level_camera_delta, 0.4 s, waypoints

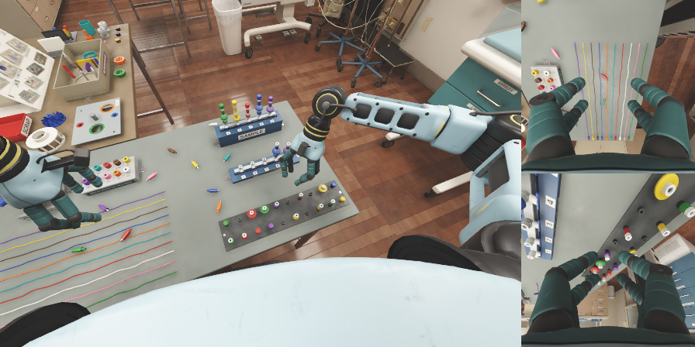R 100 495 278, -25 90 -35, 77 -3 -63, 25, tips 18 -21 131, 19 21 131, -19 21 131, -19 -21 131. L -344 355 138, 1 100 0, 35 0 -94, 61, tips 18 38 131, 19 -39 131, -19 -38 131, -19 38 131. Base. Head -10 60. Camera 608, 0 87 50, 100 0 0

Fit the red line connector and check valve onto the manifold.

R520557461501515503499t500499500i500500500m500500501r500501500 L500500500500501501500t500500500i500500500m500500499r500501499 B500500500
